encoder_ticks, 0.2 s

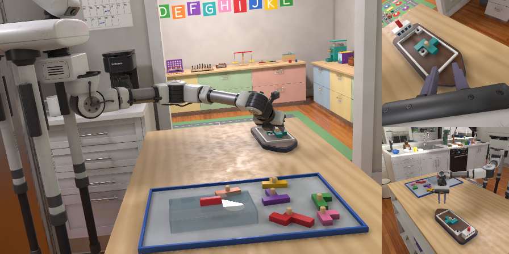R joints -33 87 94 75 142 93 -99, 948 94 94, 44 64 -63, 83 -56 1, 30. Torso joints 626. Base. Camera 639 -1359 525, -2 97 -26, 100 0 -9
1671,3040,3119,2904,3665,3105,919,30,626,0,0,2048

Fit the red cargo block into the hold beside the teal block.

1713,3058,3133,2952,3642,3132,884,30,624,0,0,2048
